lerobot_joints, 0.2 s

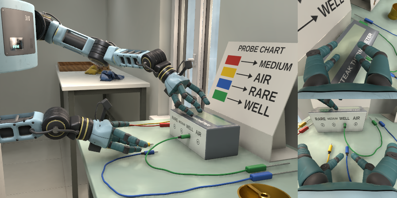R joints -13 27 -12 113 31 -22 81, 526 -179 47, 87 37 -31, 39 -92 0, 112, tips 19 -92 115, 19 92 115, -19 17 131, -19 -17 131. L joints 65 9 -69 59 -136 40 -68, 702 -40 117, 67 -41 -62, -52 -85 0, 46, tips 19 31 131, 19 -31 131, -19 -28 131, -19 30 131. Torso joints 741. Base. Camera 625 -939 326, -9 98 -20, 100 9 1
{"right_j1.pos": -12.6, "right_j2.pos": 26.9, "right_j3.pos": -11.6, "right_j4.pos": 113.0, "right_j5.pos": 31.1, "right_j6.pos": -21.7, "right_j7.pos": 81.4, "right_grip.pos": 100, "right_thumb_x.pos": 18.6, "right_thumb_y.pos": -92.4, "right_thumb_z.pos": 114.7, "right_index_x.pos": 18.6, "right_index_y.pos": 91.6, "right_index_z.pos": 115.1, "right_middle_x.pos": -18.6, "right_middle_y.pos": 17.0, "right_middle_z.pos": 131.1, "right_ring_x.pos": -18.6, "right_ring_y.pos": -17.1, "right_ring_z.pos": 130.8, "left_j1.pos": 65.4, "left_j2.pos": 8.6, "left_j3.pos": -69.5, "left_j4.pos": 58.6, "left_j5.pos": -135.8, "left_j6.pos": 40.5, "left_j7.pos": -68.5, "left_grip.pos": 41, "left_thumb_x.pos": 18.6, "left_thumb_y.pos": 31.1, "left_thumb_z.pos": 131.3, "left_index_x.pos": 18.6, "left_index_y.pos": -30.9, "left_index_z.pos": 131.4, "left_middle_x.pos": -18.6, "left_middle_y.pos": -27.8, "left_middle_z.pos": 130.8, "left_ring_x.pos": -18.6, "left_ring_y.pos": 29.6, "left_ring_z.pos": 131.1, "t1.pos": 741.4, "forward.pos": 0.0, "left.pos": 0.0, "turn_left.pos": 0.0}

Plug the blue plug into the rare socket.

{"right_j1.pos": -11.8, "right_j2.pos": 25.6, "right_j3.pos": -12.4, "right_j4.pos": 110.7, "right_j5.pos": 30.4, "right_j6.pos": -20.6, "right_j7.pos": 80.9, "right_grip.pos": 100, "right_thumb_x.pos": 18.6, "right_thumb_y.pos": -92.3, "right_thumb_z.pos": 114.7, "right_index_x.pos": 18.6, "right_index_y.pos": 91.4, "right_index_z.pos": 115.3, "right_middle_x.pos": -18.6, "right_middle_y.pos": 16.9, "right_middle_z.pos": 131.1, "right_ring_x.pos": -18.6, "right_ring_y.pos": -16.4, "right_ring_z.pos": 130.0, "left_j1.pos": 65.1, "left_j2.pos": 8.1, "left_j3.pos": -69.8, "left_j4.pos": 57.0, "left_j5.pos": -135.2, "left_j6.pos": 39.8, "left_j7.pos": -69.6, "left_grip.pos": 42, "left_thumb_x.pos": 18.6, "left_thumb_y.pos": 31.3, "left_thumb_z.pos": 131.4, "left_index_x.pos": 18.6, "left_index_y.pos": -31.3, "left_index_z.pos": 131.4, "left_middle_x.pos": -18.6, "left_middle_y.pos": -34.4, "left_middle_z.pos": 132.0, "left_ring_x.pos": -18.6, "left_ring_y.pos": 34.1, "left_ring_z.pos": 131.5, "t1.pos": 740.7, "forward.pos": 0.0, "left.pos": 0.0, "turn_left.pos": 0.0}
